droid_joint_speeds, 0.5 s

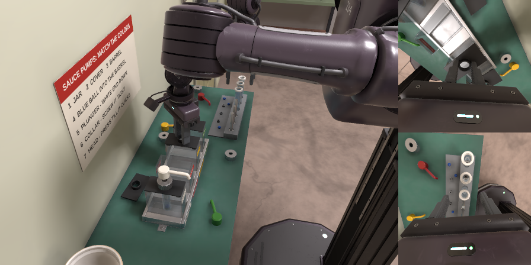R joints 111 66 -129 129 -77 -12 53, 345 -311 883, 2 -17 -98, -99 -13 0, 69. L joints 97 9 -114 87 -67 8 33, 471 2 866, 0 0 -100, 71 -71 0, 27. Torso joints 729. Base. Camera 285 657 1434, 16 -76 -63, -98 -21 0

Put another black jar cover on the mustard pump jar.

[0.00, 0.00, 0.00, 0.00, 0.00, 0.00, 0.00, 0.37, -0.02, -0.02, -0.01, -0.03, 0.01, -0.01, -0.01, 0.61, 0.000, 0.000, 0.000, 0.000]
